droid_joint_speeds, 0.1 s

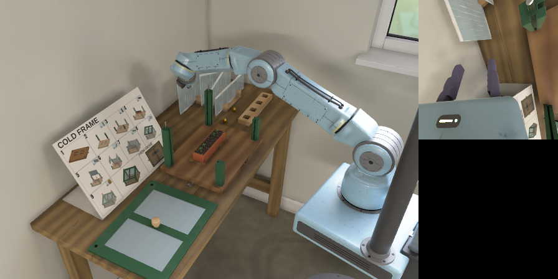R joints -6 63 2 47 -58 62 -76, 835 -10 229, 43 -45 -78, -89 -5 -46, 46. Torso joints 585. Base. Camera -173 989 1018, 53 -59 -60, -75 -66 -1

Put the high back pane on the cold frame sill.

[0.07, 0.16, -0.12, -0.02, -0.33, -0.98, 0.01, 0.36, 0.000, 0.000, 0.000, 0.00]
